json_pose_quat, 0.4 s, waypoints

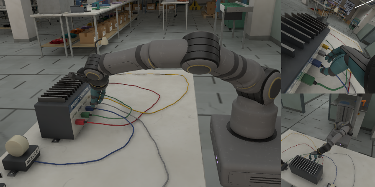R 597 -67 79, 31 -4 -95, -12 -99 0, 29, tips 12 18 104, 18 60 105, 4 59 105. Base. Camera 296 739 477, 15 -90 -40, -99 -14 -4
{"arm": {"position": [0.597, -0.067, 0.079], "rotation": [0.009, 0.985, -0.060, 0.160], "gripper": 0.029, "thumb": [0.012, 0.018, 0.104], "index": [0.018, 0.060, 0.105], "middle": [0.004, 0.059, 0.105]}, "base": [0.000, 0.000, 0.000]}

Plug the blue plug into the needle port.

{"arm": {"position": [0.519, -0.042, 0.107], "rotation": [-0.005, 0.986, 0.029, 0.162]}}
